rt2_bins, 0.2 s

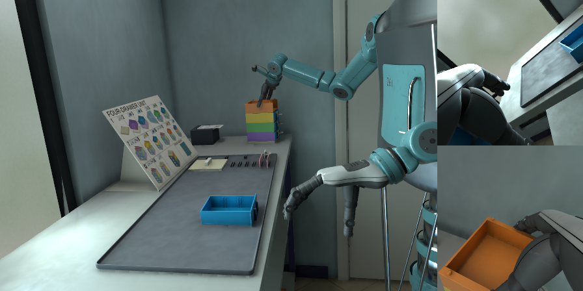R 387 -762 974, 43 -12 -90, -31 -95 -2, 96, tips 16 -14 122, 22 112 121, 5 112 123. L 388 244 883, 42 0 -91, -91 0 -42, 96, tips 15 12 123, 21 -106 124, 4 -106 125. Base. Camera 530 842 1184, 4 -97 -23, -100 -2 -9

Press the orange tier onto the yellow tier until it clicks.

0 128 128 119 128 128 128 0 128 128 128 128 128 128 128 128 128 128 128 128 128 128 128 0 128 128 128 128 128 128 128 128 128 128 128 128
